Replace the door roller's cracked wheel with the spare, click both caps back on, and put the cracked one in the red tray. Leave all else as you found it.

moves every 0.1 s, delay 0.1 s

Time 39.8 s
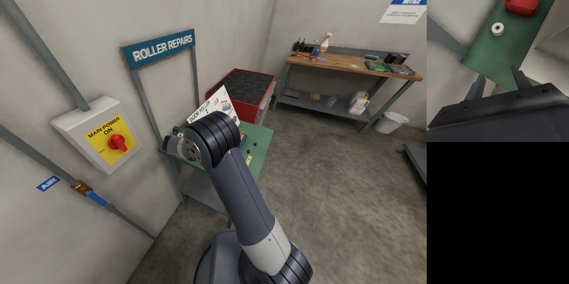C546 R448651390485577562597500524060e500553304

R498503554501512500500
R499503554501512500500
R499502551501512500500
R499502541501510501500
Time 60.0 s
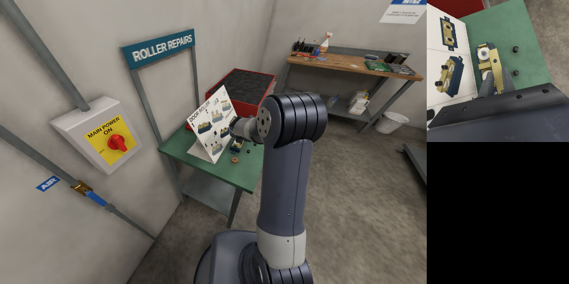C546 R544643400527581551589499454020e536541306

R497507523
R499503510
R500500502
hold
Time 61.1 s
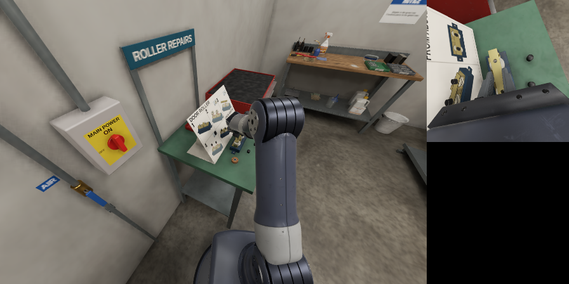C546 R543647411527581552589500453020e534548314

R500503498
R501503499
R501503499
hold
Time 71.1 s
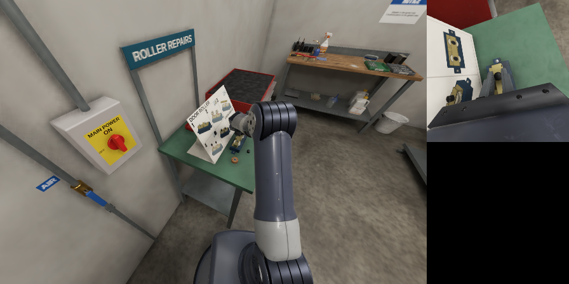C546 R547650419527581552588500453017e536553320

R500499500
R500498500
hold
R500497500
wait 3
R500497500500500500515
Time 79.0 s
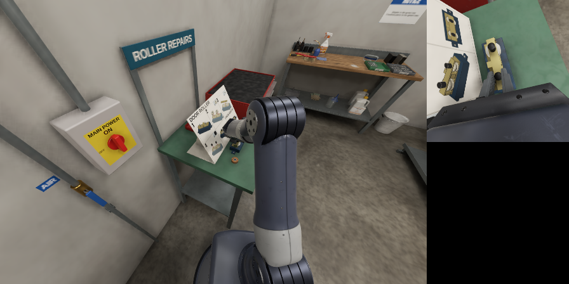C546 R538650403527581552588500453017e532545311

R500505499
R501506499
R500504499
R500503499
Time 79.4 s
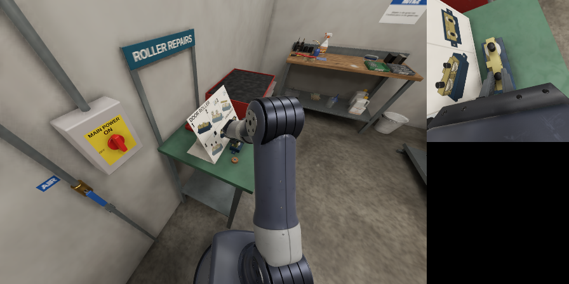C545 R538650403527581552588500453017e532546311

R500502499
R500500499
hold
R500499499
R500498499
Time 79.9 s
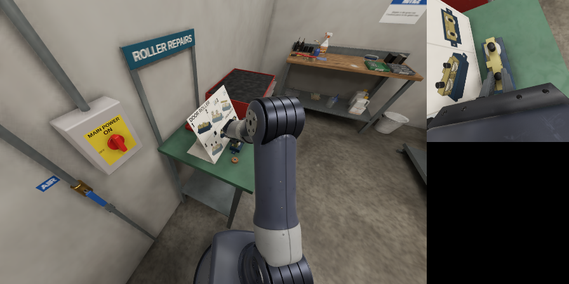C546 R538650403527581552588500453017e532545311

hold
hold
R500497500
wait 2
R500497499500500500515
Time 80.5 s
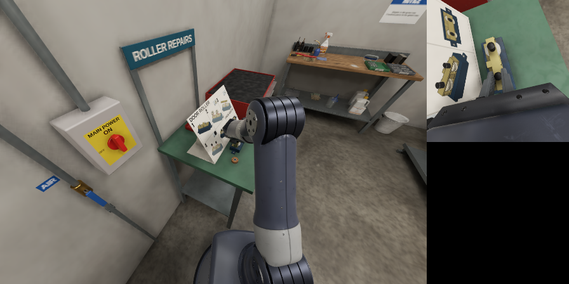C546 R539650403527581552588500453017e532545311

R500497499500500500509
hold
hold
hold
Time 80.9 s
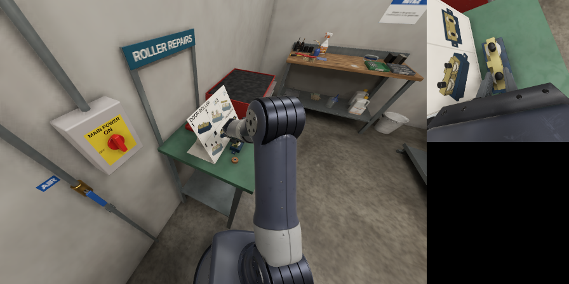C546 R538649403527581552588500453026e532545311

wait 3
R501492499
R500485498500500500507
R498483489
R496486478501500500531
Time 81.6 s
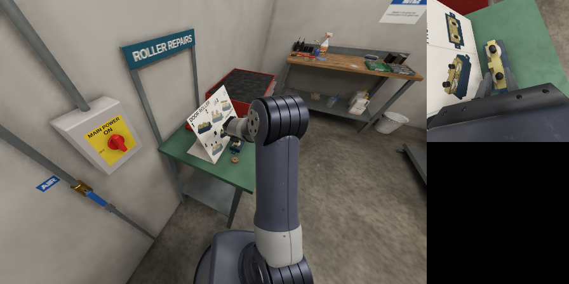C546 R538646402527581551588500453032e533544309

R494491464
R492499454
R492512455
R494522461
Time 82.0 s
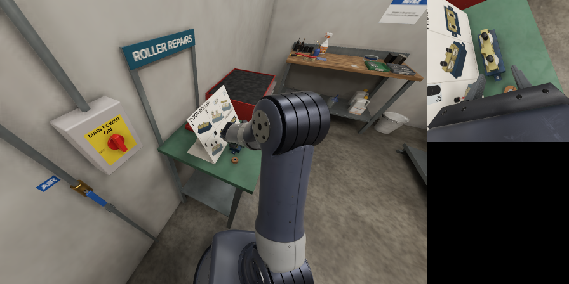C545 R534645384527581552588501453060e532536297

R496525474
R498522486
R499513494
hold
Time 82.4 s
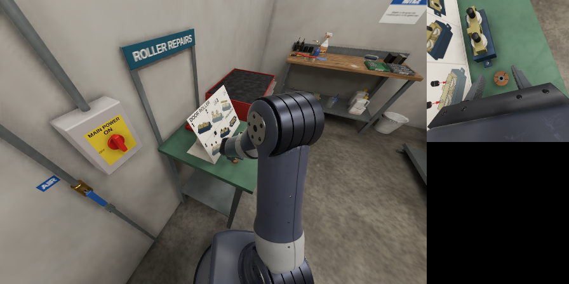C546 R533654376527581552588500453060e530537298

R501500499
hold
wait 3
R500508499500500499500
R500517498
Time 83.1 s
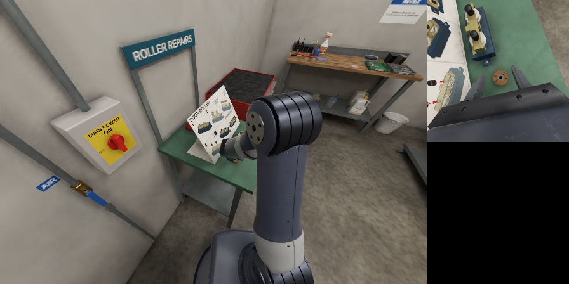C545 R533655376528581552588500453060e529539300

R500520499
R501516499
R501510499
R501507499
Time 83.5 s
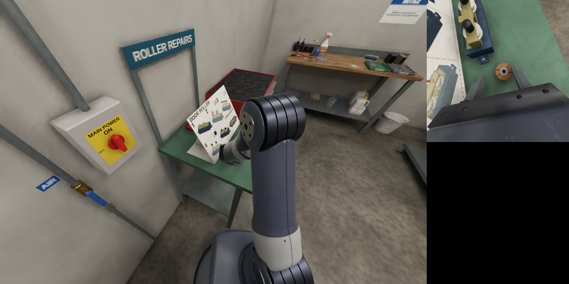C545 R533661376528581552588499453060e528542305

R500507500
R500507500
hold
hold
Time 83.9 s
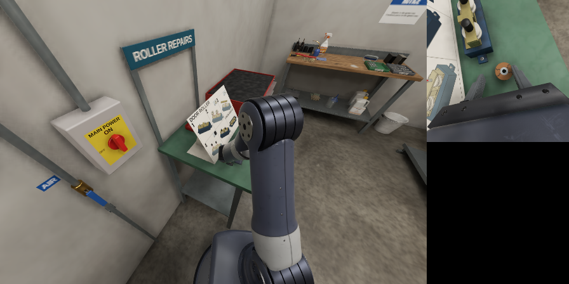C545 R533662376530580551588498453060e527542305

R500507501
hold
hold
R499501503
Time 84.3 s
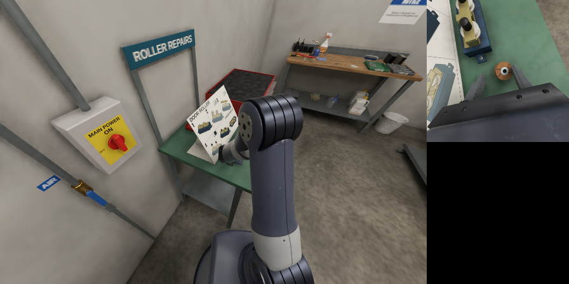C545 R533663376529581551588498453060e527542306

R500491501
R500487499
R501488499
R502486499
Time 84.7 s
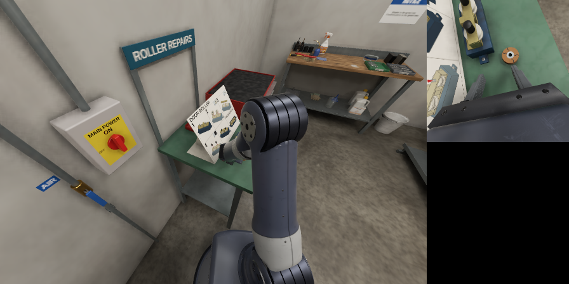C546 R533660376528581551588499453060e528541304

R503483499
R507483499
R510485499
R510496499
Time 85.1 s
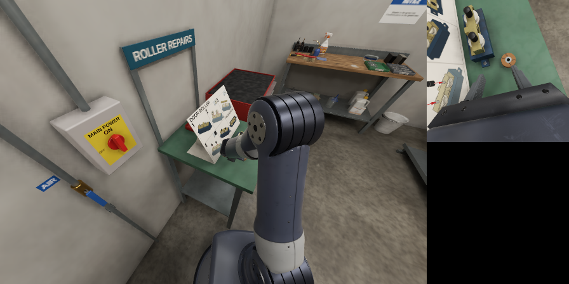C546 R535653376528581552588499453060e530538299

R507506499
R504507499
hold
R500500499
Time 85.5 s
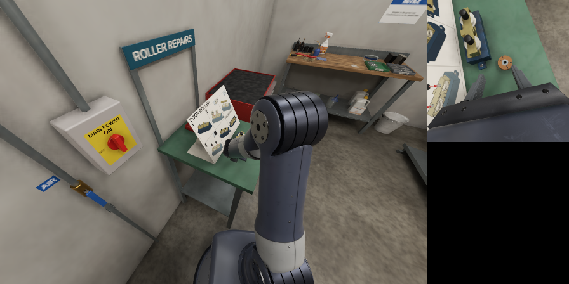C546 R537654376528581552588500453060e532537299

hold
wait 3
R502489500
R504479501
R510473505
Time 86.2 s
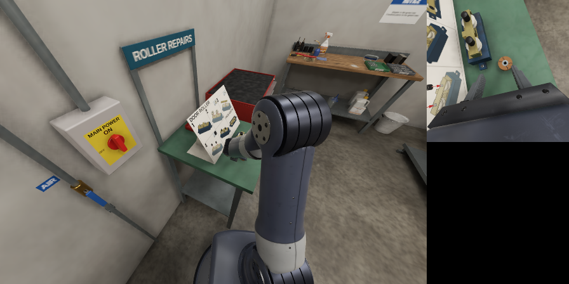C546 R538650376528581552588500453060e533536296

R516477509
R519497511500500501500
R517520509
R510526506
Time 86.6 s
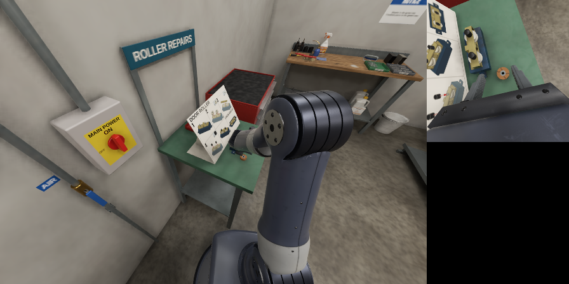C545 R544647380527581552588500453060e535535294

R505520502
R502510500
hold
hold
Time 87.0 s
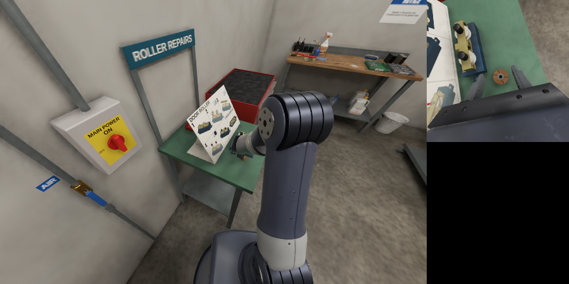C546 R546654381527581552588500453060e536539301

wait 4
R501509499
R501517500
R501519500
R501516500
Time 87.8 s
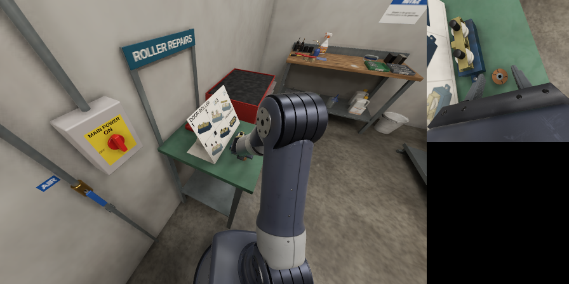C546 R546659381527581552588500453060e535541306

R501510499
R501505499
R500502499
hold
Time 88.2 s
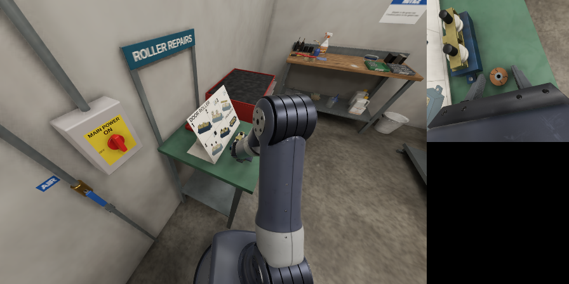C546 R546663381527581552588500453060e535543308

hold
hold
R501499499500500500460
R501500499500500500460
R501500499500500500460
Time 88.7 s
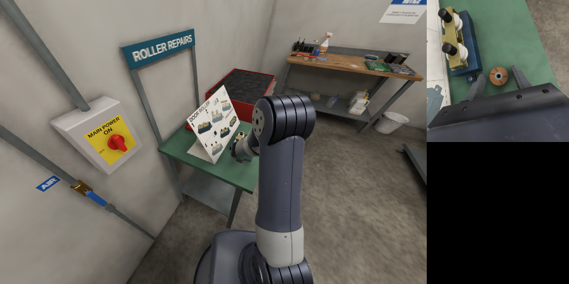C546 R546663381527581552588500453051e535543308

R500500500500500500460
R500499500501500500460
hold
hold
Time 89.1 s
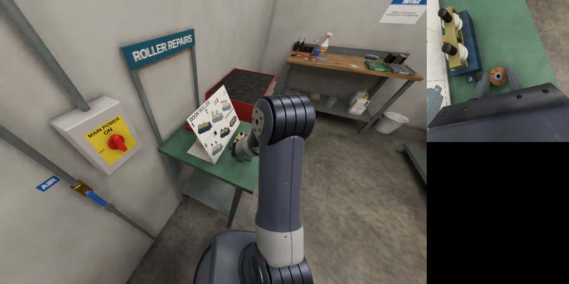C546 R546663381527581552588500453038e535543308

hold
R501486499
R501472499499500500500
R501459498
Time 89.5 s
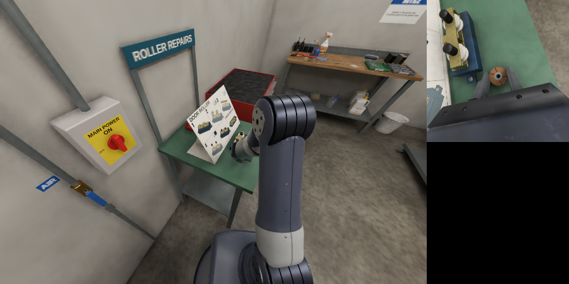C546 R546659381527581552588500453038e536540304

R500451499
R500447499
R500446499
R500447499
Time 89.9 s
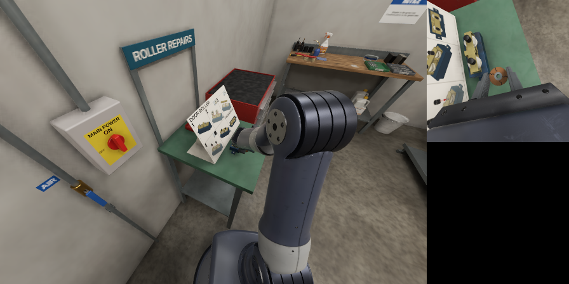C546 R546638381527581552588500453038e538532288

R500447499
R500446500
R500446500
R501448500
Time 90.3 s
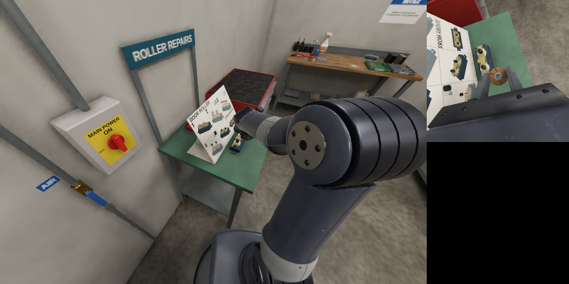C545 R546615381527581552588500453038e539528276

R501446500
R501448500
R500450500
R500459500
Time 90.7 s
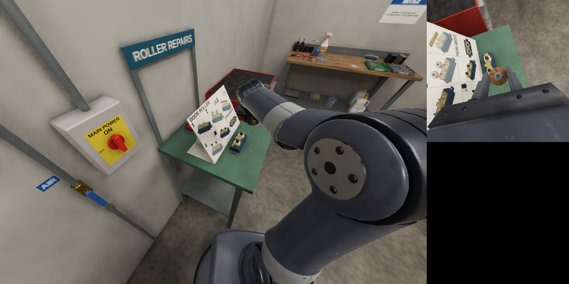C545 R546592381528581552588500453038e540527268

R501471500
R501485500
R501495500
hold
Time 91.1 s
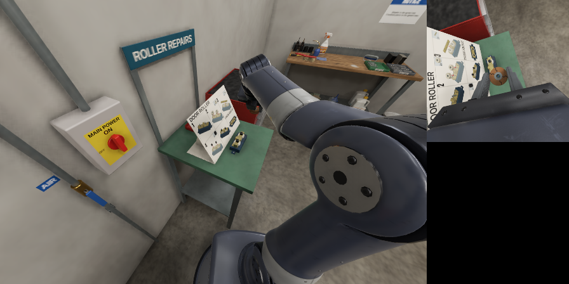C545 R546582381528581552588500453038e540527268

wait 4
R501500500
hold
hold
hold
B501502500
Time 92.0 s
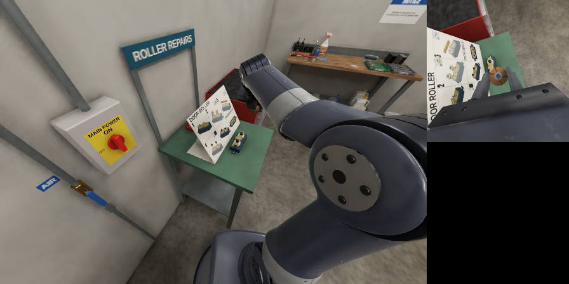C545 R546582381528581552588500453038e540527268

B503509499
B506518498
B509528498
B513536498
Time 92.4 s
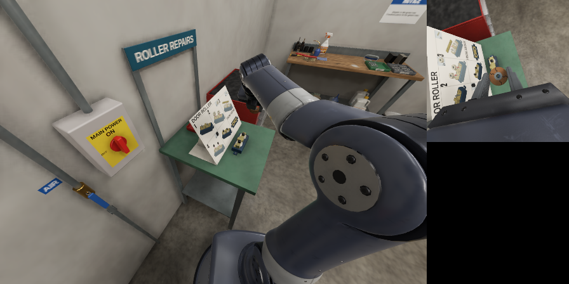C545 R546582381528581552588500453038e540527268

B516544497
B518551496
B519556495
B520560495
